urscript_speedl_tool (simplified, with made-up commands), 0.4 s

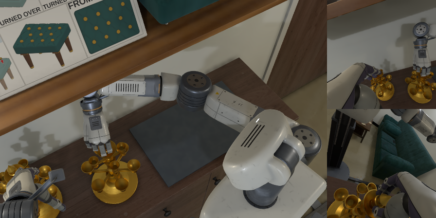R -179 1050 574, 0 100 -1, 23 -1 -97, 21, tips 16 28 125, 24 65 125, 6 64 125, -10 40 64, -21 39 58. L -270 830 334, 25 94 24, 68 0 -73, 96, tips 15 12 123, 21 -106 124, 4 -106 125, -13 -107 122, -28 -104 102. Base. Camera 1351, 1 83 56, 100 -1 0

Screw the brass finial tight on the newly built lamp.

right: speedl(in_tool([-0.001, -0.001, 0.004, 0.00, 0.00, 1.74]), a=5)
right: rq_move(241)
right: set_thumb([-0.002, -0.008, 0.004])
right: set_index([0.002, 0.005, 0.001])
right: set_middle([0.000, 0.005, 0.003])
right: set_ring([0.000, 0.000, -0.006])
right: set_little([0.002, 0.002, -0.004])
left: speedl(in_tool([0.000, 0.000, 0.000, 0.00, 0.00, 0.00]), a=5)
left: rq_move(0)
left: set_thumb([0.000, 0.000, 0.000])
left: set_index([0.000, 0.000, 0.000])
left: set_middle([0.000, 0.000, 0.000])
left: set_ring([0.000, 0.000, 0.000])
left: set_little([0.000, 0.000, 0.000])
set_base([0.000, 0.000, 0.000])
